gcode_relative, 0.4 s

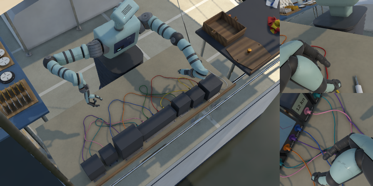R 443 -419 220, 56 66 -50, 18 -68 -71, 18, tips 13 18 105, 13 61 105, 5 36 62. L 528 221 101, -48 37 -80, 61 79 0, 18, tips 12 -18 105, 13 -61 106, 6 -36 62. Base. Camera 1293 -690 1628, -45 31 -84, 61 80 -3

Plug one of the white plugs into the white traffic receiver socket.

T1 G91 G1 X0.0 Y0.0 Z0.0 A0.0 B0.0 C0.0 S17.9
T2 G91 G1 X-0.2 Y24.6 Z-8.6 A-0.1 B-0.2 C16.6 S17.5
